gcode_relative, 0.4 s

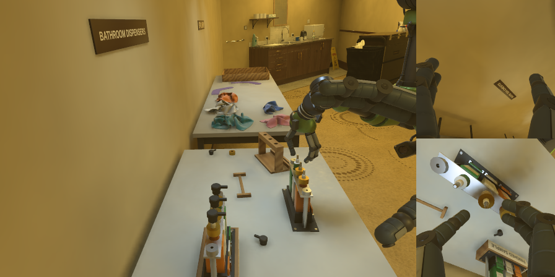R 425 -146 217, 0 0 -100, -66 75 0, 46, tips 0 -32 145, 12 32 147, -12 31 146. L 512 495 521, 96 28 -8, -25 64 -73, 126, tips 0 75 145, 12 -74 147, -12 -74 147. Base. Camera 626 766 653, 11 -92 -37, -99 -10 -7

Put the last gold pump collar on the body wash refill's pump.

T1 G91 G1 X0.0 Y0.8 Z4.2 A0.0 B0.0 C0.0 S46.7
